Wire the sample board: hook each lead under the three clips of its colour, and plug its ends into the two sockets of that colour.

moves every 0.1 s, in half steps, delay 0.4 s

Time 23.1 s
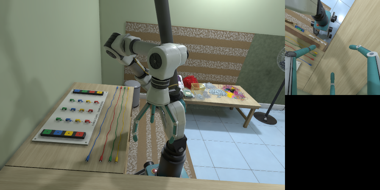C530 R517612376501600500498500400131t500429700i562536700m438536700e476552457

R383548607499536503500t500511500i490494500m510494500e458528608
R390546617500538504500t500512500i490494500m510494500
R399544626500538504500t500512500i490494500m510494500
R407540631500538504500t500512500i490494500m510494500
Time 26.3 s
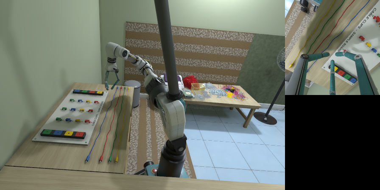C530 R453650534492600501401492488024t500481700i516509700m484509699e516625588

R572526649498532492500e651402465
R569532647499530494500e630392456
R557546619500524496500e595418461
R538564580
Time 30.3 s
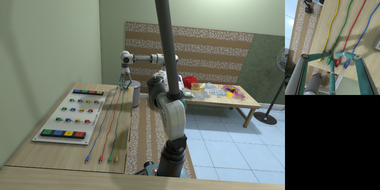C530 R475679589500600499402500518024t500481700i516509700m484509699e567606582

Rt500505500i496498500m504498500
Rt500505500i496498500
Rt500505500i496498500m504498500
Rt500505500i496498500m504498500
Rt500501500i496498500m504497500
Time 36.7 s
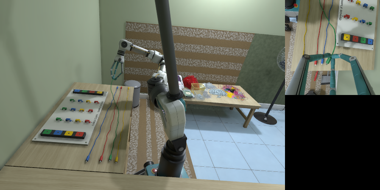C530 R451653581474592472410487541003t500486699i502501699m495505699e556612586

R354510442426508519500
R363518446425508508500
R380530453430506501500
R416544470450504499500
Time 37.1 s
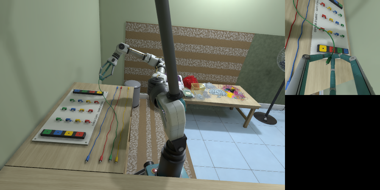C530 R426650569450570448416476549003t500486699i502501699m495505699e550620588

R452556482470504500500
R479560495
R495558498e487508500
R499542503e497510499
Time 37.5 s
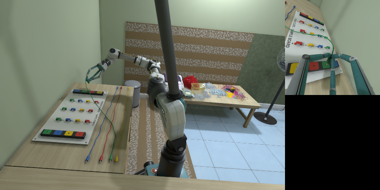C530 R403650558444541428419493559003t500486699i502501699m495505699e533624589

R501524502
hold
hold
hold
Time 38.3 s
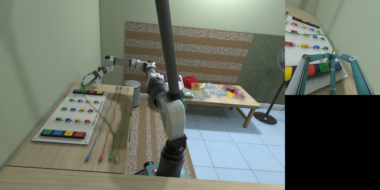C530 R397661555443531424420501560003t500486699i502501699m495505699e526626589

R506524506
R498522501
R498518501
R500514504
R505510509
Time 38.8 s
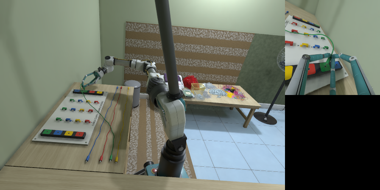C530 R397662555443531424420501560003t500486699i502501699m495505699e526626589

R507508512
R508510516
R508512519
R507514517
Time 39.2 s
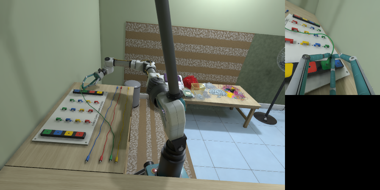C530 R397665555443531424420501560003t500486699i502501699m495505699e525626589

R503516514
hold
R499514507
hold
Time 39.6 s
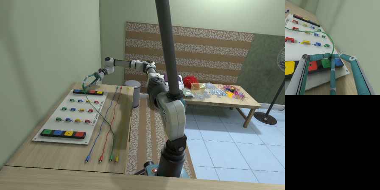C530 R398665557443531424420501560003t500486699i503501699m495505699e526626589

hold
R499518507
R499520507
R499524507
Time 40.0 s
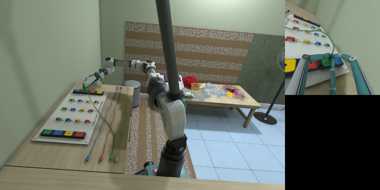C530 R398666558443530424420501560003t500486699i503501699m495504699e525626589

R499526507
R498528508
R497524506
R497524506t500510497i488494495m511493495
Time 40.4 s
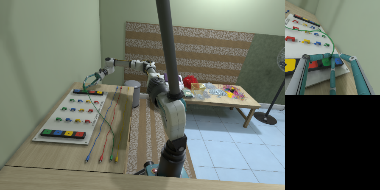C530 R398666558443530424420501560003t500486699i503501699m495504699e525626589

Rt500507499i492497497m507495497
hold
Rt500509498i491496496m508494496
Rt500511497i489496496m510494496
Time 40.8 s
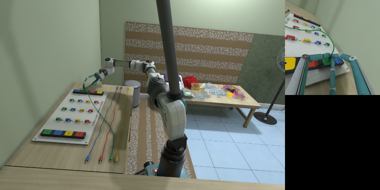C530 R398667558443530424420501560003t500486699i503500699m495504699e524626589

Ri488495495m511493495
R500518504t500513496i487494494m512492494
R502506504
R504500503502500499500t500512497i489495495m511493495
Rt500507499i497500498m503498498
Rt500501500i507506500m495503500
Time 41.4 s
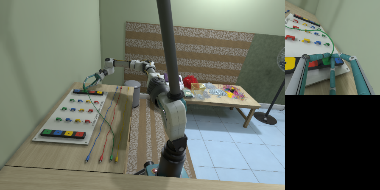C530 R398667558443530423420501560004t500484699i503500699m495503699e523626589

R501502502t500499500i510507501m492504500
R501502502
Ri505503501
R509494513
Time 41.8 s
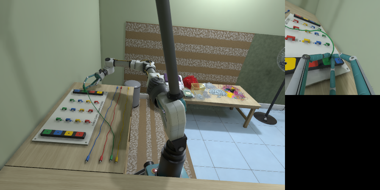C530 R398667558443530424420502560003t500485699i503501699m495504699e524626589

R525482534
R538450550
R541408555
R539376540502496504500t500497500i503502500m497501500
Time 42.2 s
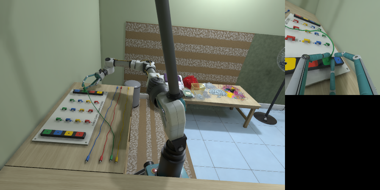C530 R398667558443531424420501560018t500484699i513507700m487508699e525626589

R537358514504488507500
R540380477508474519500t500498500i502501500
R545426435511454530500e484506499
R548472402515440542500e472514499
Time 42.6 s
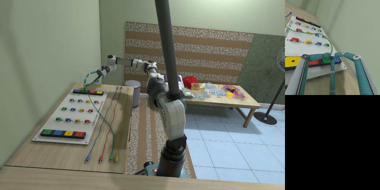C530 R402659564443531424420501560018t500484699i513508700m487508699e529626589

R549500383518432547500e463512499
R553510377519430549500
R552512373517428550500
R551514371519428549500
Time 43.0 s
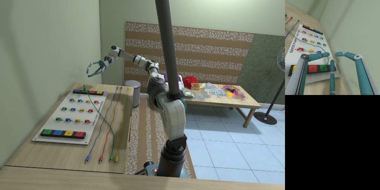C530 R409640562450530419414492550024t500482699i516509700m484509699e531625589

R551516369519428549500
R552514368520428551500
R554514367520428551500
R554512367519428549500
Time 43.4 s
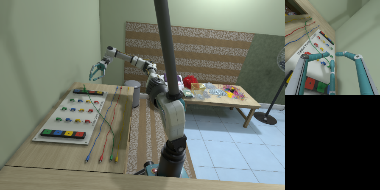C530 R419639542476529407407464513024t500482699i516509700m484509699e525626589

R555512364519428549500
R555510364519428549500
R557510364519428549500
R557510364519430549500
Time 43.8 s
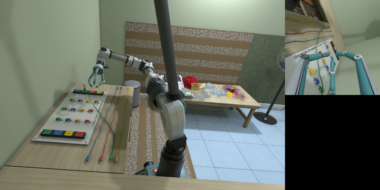C530 R429642520505537407424441473024t500482699i516509700m484509699e517624588

R558510363519430549500e402462464
R560510362520430551500e394452454
R562508361518430551500e390442443
R562510361518430551500
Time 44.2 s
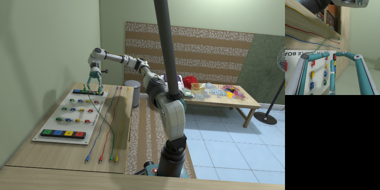C530 R439644498528551419460430441024t500482699i516509700m484509699e506621585

R564510360519430549500
R566510361519430549500
R568510360519430549500e369418373
R568510360517430550500e375412354
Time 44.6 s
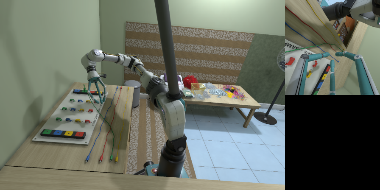C530 R450647477540569440506432427024t500482699i516509700m484509699e490614579

R571510361517430550500e383404331
R571512361517430550500e393406308
R574514361517430550500e407406287
R571524365518430547500e429414273
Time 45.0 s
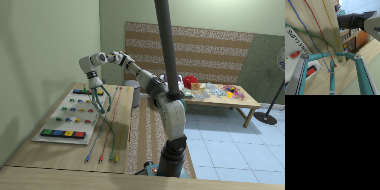C530 R459650455538586465552449432024t500482699i516509700m484509699e471604565

R570540372517434545500e450426264
R558560397513446538500
R539580436506466524500
R520574474
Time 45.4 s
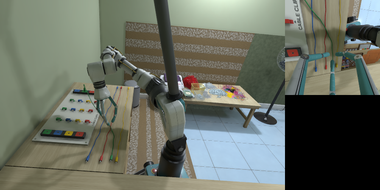C530 R469652434521597487586475455024t500482699i516509700m484509699e453588537

R509550495499494503500
hold
hold
R501504502
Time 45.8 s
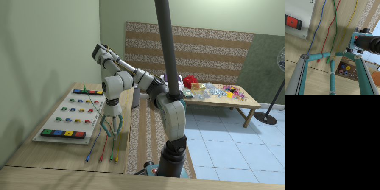C530 R477660416501600500599499484024t500482699i516509700m484509699e447579506

hold
R500504500
R501512484
R502524465e495502439
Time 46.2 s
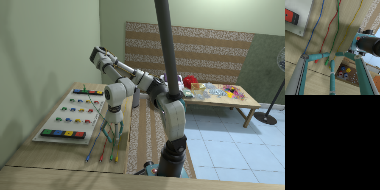C530 R478666415500600500599500487024t500482699i516509700m484509699e445582503

R502538444e491510419
R503548437501502502500
R502552452
R501550472
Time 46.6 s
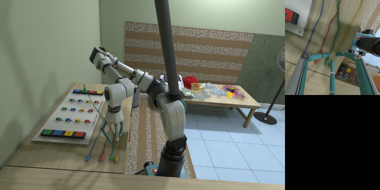C530 R478667415500600500599500487024t500482699i516509700m484509699e445583502

R502542490
R502530499
R501520502
hold
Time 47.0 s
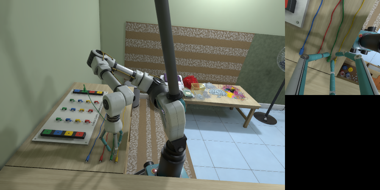C530 R478674405500600501599500486024t500482699i516509700m484509699e443585491

hold
Rt500503500i498499500m502499500
Rt500505500i496498500m504498500
hold
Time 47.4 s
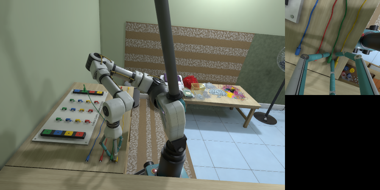C530 R478679404500600501599500486024t500482699i516509699m484509699e442588488

Rt500505500i496498500m504498500
Rt500499500i496498500
Rt500499500i496498500m504497500
Ri496498500
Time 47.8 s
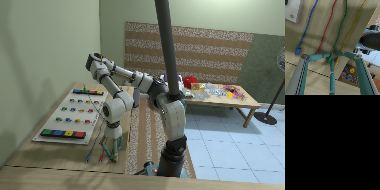C530 R478679404500600501599500486021t500484699i515508699m485508699e442588488

Ri496498500m504497500
Ri496498500m504497500
Ri496498500m504497500
Ri496498500
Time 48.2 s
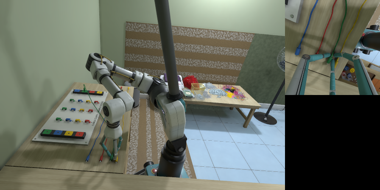C530 R478679404500600500599501486015t500484700i510506699m487508699e442588488

Ri497498500m504497500
Rm504497500
Rm504497500
Rm505497500
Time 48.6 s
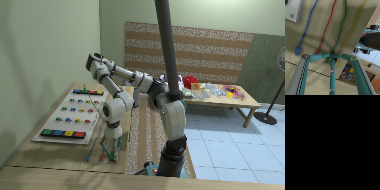C530 R478679404500600500599500486010t500484700i505503699m490506700e442588488

hold
Rm505496500
Rm501498500
Rt500506498i494497497m506495497
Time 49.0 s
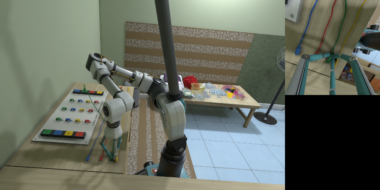C530 R478679403500600500599500486007t500483700i503502700m492505700e442588488

Rt500510497i489494495m511493495
Rt500512495i486492493m515491493
Rt500511496
hold
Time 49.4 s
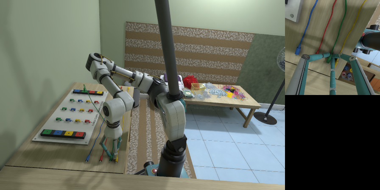C530 R478679403500600500599500486007t500483700i503501700m493505700e442588489

hold
R499474512496492502500
R498442517491484505500
R493398524485474510500e521452548
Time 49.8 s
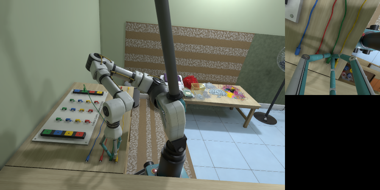C530 R478679404500600500599500486003t500486698i502500699m494504699e442588489

R494368531482466512500
R491350534481462515500
R490342537481460515500
R488340538481460515500e532462578
